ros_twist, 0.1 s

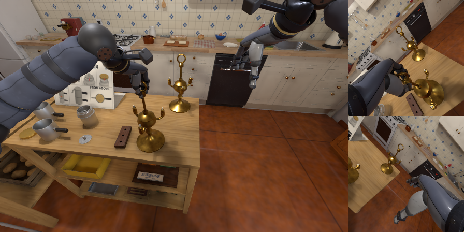R 490 -250 384, 0 0 -100, 100 0 0, 96, tips 15 -12 123, 21 106 124, 4 106 125, -13 107 122, -28 104 102. L 568 63 291, 3 -3 -100, -92 38 -4, 17, tips 15 -32 124, 21 -63 125, 4 -64 125, -12 -59 122, -28 -61 109. Base. Camera 133 -8 561, 74 -8 -67, -10 -99 0

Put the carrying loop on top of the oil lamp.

right_twist: {linear: {x: 0.000, y: 0.000, z: 0.000}, angular: {x: 0.00, y: 0.00, z: 0.00}}
right_gripper: {position: 0.096}
right_thumb: {thumb_x: 0.000, thumb_y: 0.000, thumb_z: 0.000}
right_index: {index_x: 0.000, index_y: 0.000, index_z: 0.000}
right_middle: {middle_x: 0.000, middle_y: 0.000, middle_z: 0.000}
right_ring: {ring_x: 0.000, ring_y: 0.000, ring_z: 0.000}
right_little: {little_x: 0.000, little_y: 0.000, little_z: 0.000}
left_twist: {linear: {x: 0.000, y: 0.000, z: 0.000}, angular: {x: 0.00, y: 0.00, z: 0.00}}
left_gripper: {position: 0.002}
left_thumb: {thumb_x: 0.000, thumb_y: 0.000, thumb_z: 0.000}
left_index: {index_x: 0.000, index_y: 0.000, index_z: 0.000}
left_middle: {middle_x: 0.000, middle_y: 0.000, middle_z: 0.000}
left_ring: {ring_x: 0.000, ring_y: 0.000, ring_z: 0.000}
left_little: {little_x: 0.000, little_y: 0.000, little_z: 0.000}
cmd_vel: {linear: {x: 0.000, y: 0.000}, angular: {z: 0.00}}
